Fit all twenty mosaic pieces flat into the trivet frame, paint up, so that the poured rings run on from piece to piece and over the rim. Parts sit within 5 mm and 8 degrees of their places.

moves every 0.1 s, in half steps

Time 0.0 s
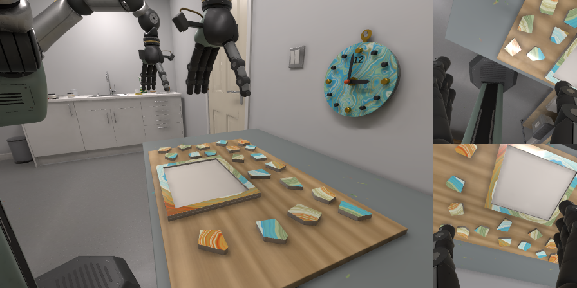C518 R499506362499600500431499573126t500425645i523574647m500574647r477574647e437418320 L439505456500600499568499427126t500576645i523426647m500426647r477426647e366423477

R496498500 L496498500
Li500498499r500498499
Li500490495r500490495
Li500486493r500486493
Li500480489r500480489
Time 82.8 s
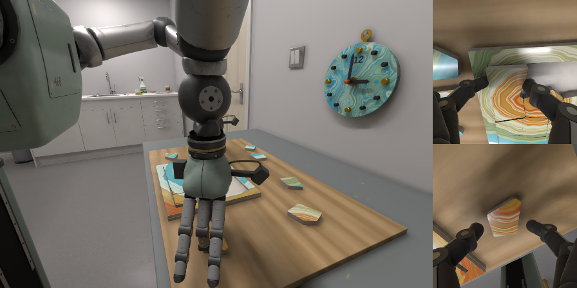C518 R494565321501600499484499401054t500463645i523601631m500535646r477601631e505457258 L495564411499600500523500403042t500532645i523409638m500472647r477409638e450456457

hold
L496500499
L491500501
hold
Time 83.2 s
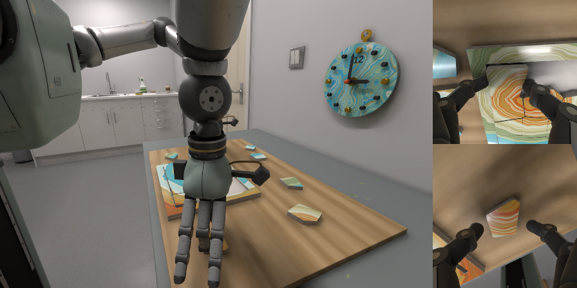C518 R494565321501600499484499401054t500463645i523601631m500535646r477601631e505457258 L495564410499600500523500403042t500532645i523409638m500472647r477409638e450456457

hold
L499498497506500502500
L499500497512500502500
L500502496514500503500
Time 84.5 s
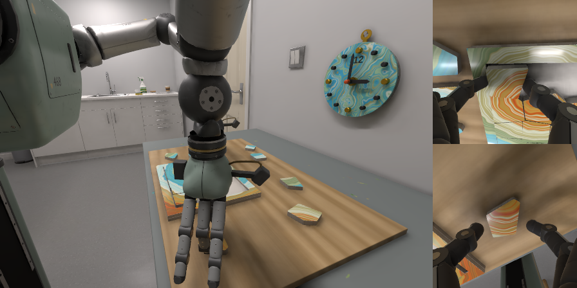C518 R494565321501600499484499401054t500463645i523601631m500535646r477601631e505457258 L495565410497599510522510403043t500532645i523409638m500471647r477409638e455456450

Lt500501500m500499500
Lt500502500i500499500m500499500r500499500
L498494499t500504500i500494496m500495500r500494496
L498488499t500503500i500492494r500492494
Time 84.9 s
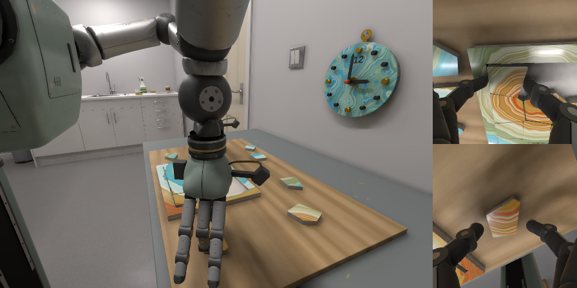C518 R494565321501600499484499401054t500463645i523601631m500535646r477601631e505457258 L495565410497599510522510403047t500534645i523407637m500469647r477407637e455455450

L497482501r500492494
L497476507500496500500i500495496m500499500r500494495
L497472518500488500500i500496496
L496478544498470499500r500498498
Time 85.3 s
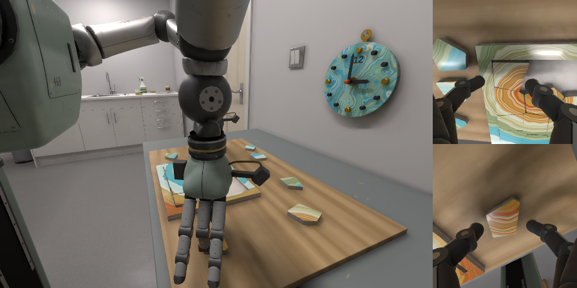C518 R494565321501600499484499401054t500463645i523601631m500535646r477601631e505457258 L495560411496599510526510404051t500535645i523400632m500466647r477399631e453453452

L495486569495452496500i500497497
L495494590493438495500i500498498r500499499
L496500599493432495500e447514561
L494508581495444496500
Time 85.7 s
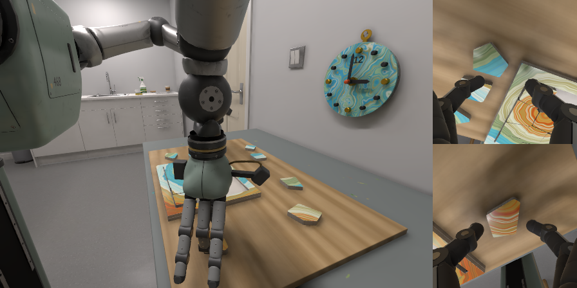C518 R494565321501600499484499401054t500463645i523601631m500535646r477601631e505457258 L494559429496600504564505423051t500535645i523402633m500466647r477398630e442455465

L496510554497462497500
L498510527498480499500i500497498
L499508508
Li500496496
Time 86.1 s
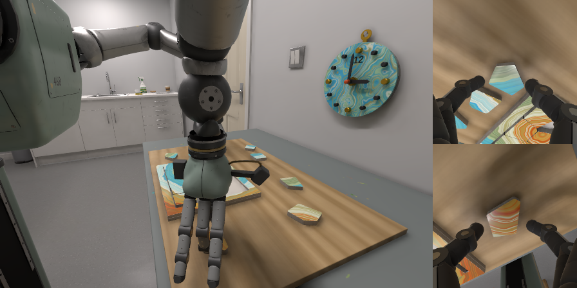C518 R494565321501600499484499401054t500463645i523601631m500535646r477601631e505457258 L494561437497600501577503437051t500535645i523401632m500466647r477398629e438457469

Li500497497
hold
hold
L498514499
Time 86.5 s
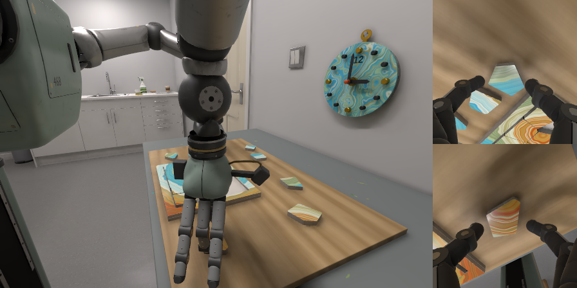C518 R494565321501600499484499401054t500463645i523601631m500535646r477601631e505457258 L494561437497600501577503436051t500535645i523398629m500466647r477398629e438457469

L499530497502498501500
L498532499
L498524499
L494512500
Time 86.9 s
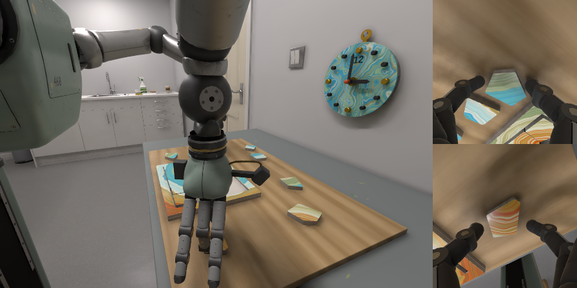C518 R494565321501600499484499401054t500463645i523601631m500535646r477601631e505457258 L494568437496600502578505437051t500535645i523398629m500466647r477398629e441461469

L493502502
L490498503
L486498503
L483498504
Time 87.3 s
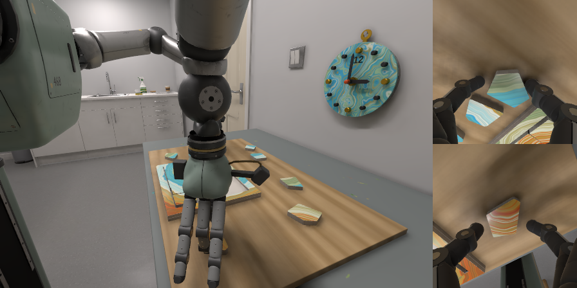C518 R494565321501600499484499401054t500463645i523601631m500535646r477601631e505457258 L492568437496600502578504437051t500536645i523398629m500466647r477398629e439461470

L485498505
L488498504
L492498503
L495498502
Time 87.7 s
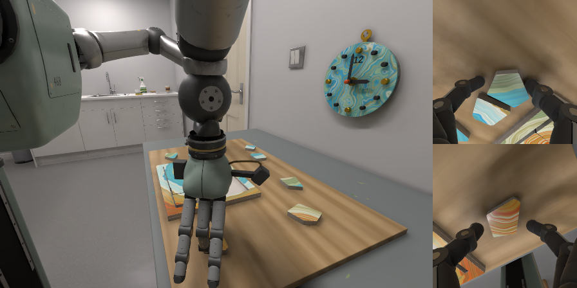C518 R494565321501600499484499401054t500463645i523601631m500535646r477601631e505457258 L490568438496600502578504437051t500536645i523398629m500466647r477398629e437461471

hold
hold
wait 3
L499498497
hold
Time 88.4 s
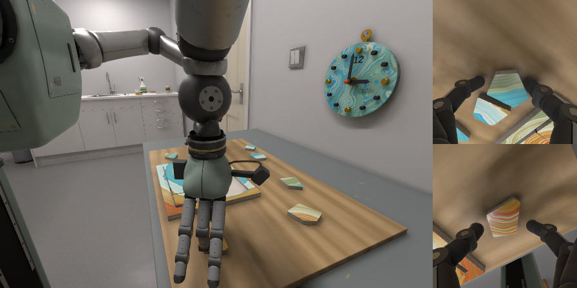C518 R494565321501600499484499401054t500463645i523601631m500535646r477601631e505457258 L490568438496600502578504437051t500536645i523398629m500466647r477398629e437461471

hold
hold
L498490499t500503500m500496500
L498480499t500507500m500493500
L498470499501504498500
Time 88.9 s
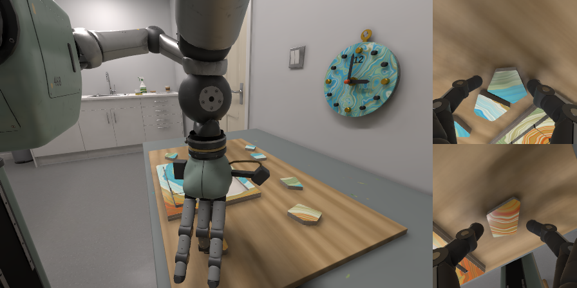C518 R494565321501600499484499401054t500463645i523601631m500535646r477601631e505457258 L490566438497600502577504437059t500539645i523398629m500462647r477398629e437460471

R498498499 L496464499498510499500
L496468494498524499500
L495478492498538499500e498480495
L492492488496550499500e498482495
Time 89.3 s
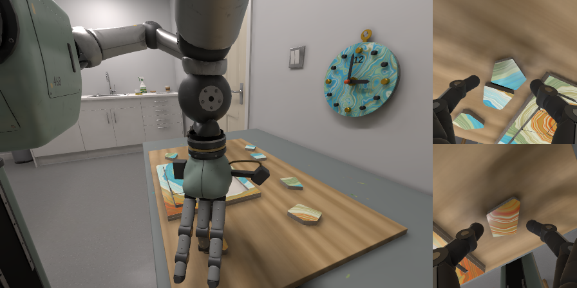C518 R494565321501600499484499401054t500463645i523601631m500535646r477601631e505457258 L489560437498600501562502421064t500542645i523398629m500460647r477398629e435456471

L491502486496554499500e499492497
L494512489499544497500
L494518493499530497500
L495518496498516499500
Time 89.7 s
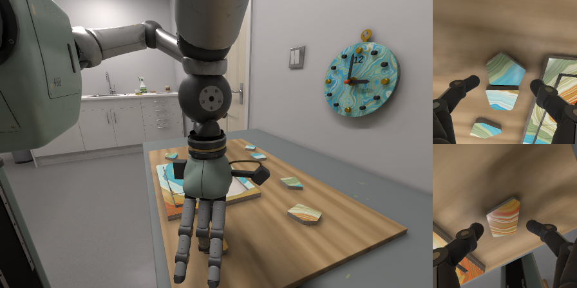C518 R494565321501600499484499401054t500463645i523601631m500535646r477601631e505457258 L488563435499600500536500407065t500542645i523398629m500460647r477398629e435456471

L499514497
L498508499500502500500
hold
L498498499
hold
L498500499t500498500m500502500
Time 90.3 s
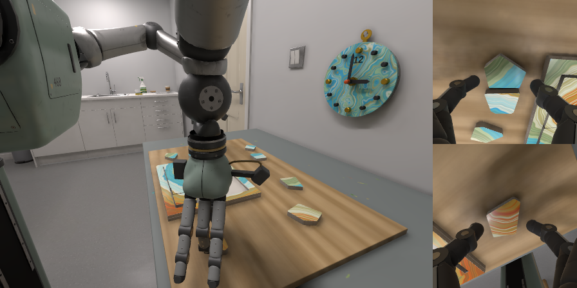C518 R494565321501600499484499401054t500463645i523601631m500535646r477601631e505457258 L488565435499600500534500406065t500542645i523398629m500460647r477398629e435457471

L497512501500498500500t500495500m500505500
L497522501
L498516499t500495500m500505500
L498506499t500495500m500505500
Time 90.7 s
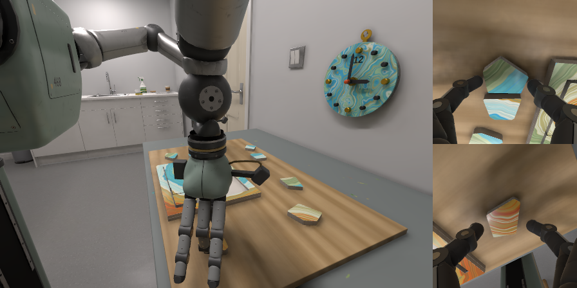C518 R494565321501600499484499401054t500463645i523601631m500535646r477601631e505457258 L488568435499600500535500406056t500538645i523398629m500464647r477398629e436459471

Lt500495500m500505500
Lt500495500m500505500
Lt500499500m500502500
Lt500497500i500502502m500506499r500502502
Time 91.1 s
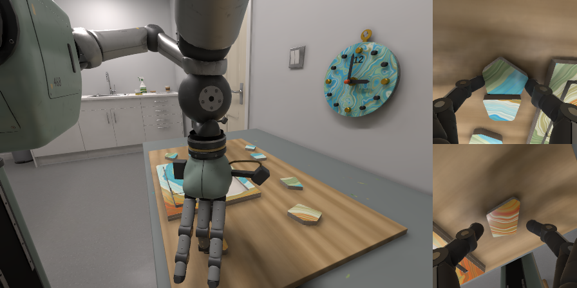C518 R494565321501600499484499401054t500463645i523601631m500535646r477601631e505457258 L488568435499600500535500406050t500535645i523398629m500467647r477398629e436459471

L498490499i500505504r500506505
L498478499t500496499i500506505m500507498
L498464495i500506505m500506499r500506504
L499458485502498501500i500506504r500505504
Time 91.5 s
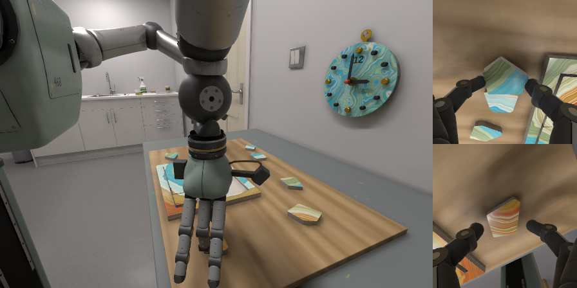C518 R494565321501600499484499401054t500463645i523601631m500535646r477601631e505457258 L488563434499600500535500406049t500535645i523404635m500468647r477405635e435457471

L499458459504496501500i500505504r500505503
L499464431504496501500
L500478406505494504500e555480446
L501490387505492504500
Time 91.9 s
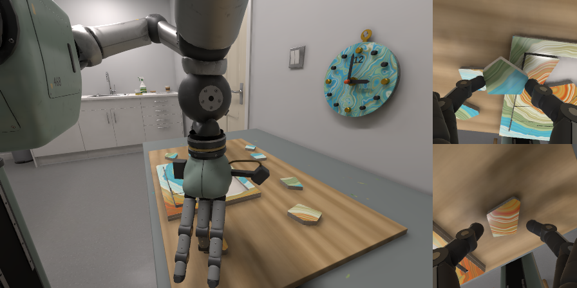C518 R494565321501600499484499401054t500463645i523601631m500535646r477601631e505457258 L488557417497600503539504408049t500535645i523408638m500468647r477409638e442452464

L500498376507490505500
L499500375506490502500
L498498377506490502500
L498498377506490502500
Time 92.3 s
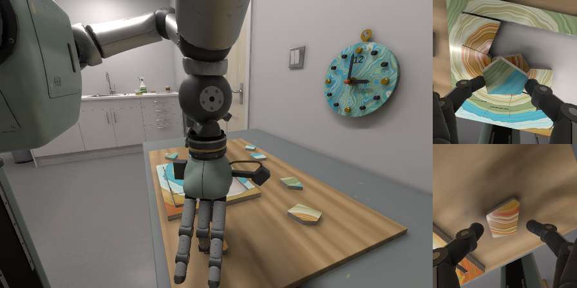C518 R494565321501600499484499401054t500463645i523601631m500535646r477601631e505457258 L489557390494600508546510412049t500535645i523408638m500468647r477409638e458452444

L498500382506492502500e549492384
L498502388506492502500e538482379
L498506416504494501500e525496407
L499514442502496501500
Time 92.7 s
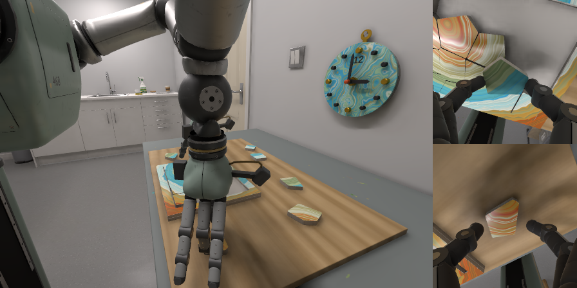C518 R494565321501600499484499401054t500463645i523601631m500535646r477601631e505457258 L489558368492599512550514415049t500535645i523408638m500468647r477409638e466451420

L498522471
L499524491
L498522499
L497516501
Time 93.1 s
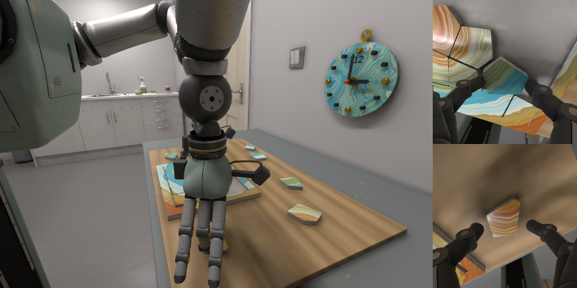C518 R494565321501600499484499401054t500463645i523601631m500535646r477601631e505457258 L489563366492599512551514415049t500535645i523408638m500468647r477409638e468455416

L497508501
hold
hold
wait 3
L497498503
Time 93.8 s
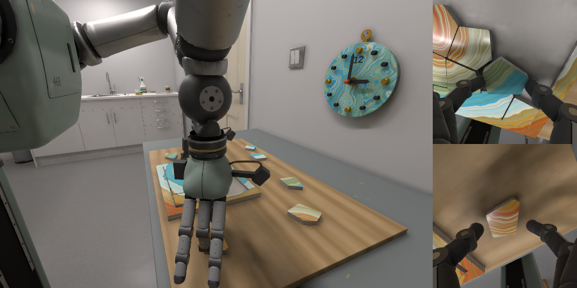C518 R494565321501600499484499401054t500463645i523601631m500535646r477601631e505457258 L489564366492599512551514415049t500535645i523408638m500468647r477409638e469456416

hold
hold
hold
L493500502
L486502503503498499500
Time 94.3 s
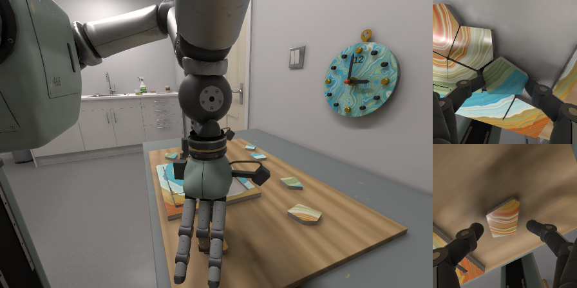C518 R494565321501600499484499401054t500463645i523601631m500535646r477601631e505457258 L488564366492599512551514415049t500535645i523408638m500468647r477409638e469456416

L485500505
L488498504501500498500
hold
L495498502
